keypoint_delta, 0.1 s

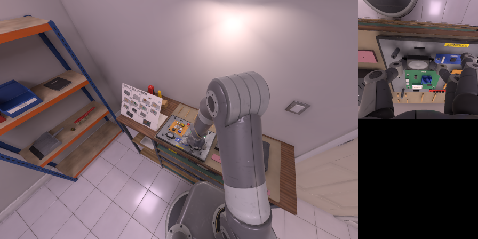R 115 813 391, 3 99 13, -88 -3 48, 54, tips 0 -40 176, 30 108 169, 0 37 178, -30 108 170. Base. Head 28 52. Camera 1743, 0 79 62, 100 0 0

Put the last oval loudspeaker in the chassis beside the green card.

R500505499486500507513501493t500504499i500500500m500495499r500500500 E499500
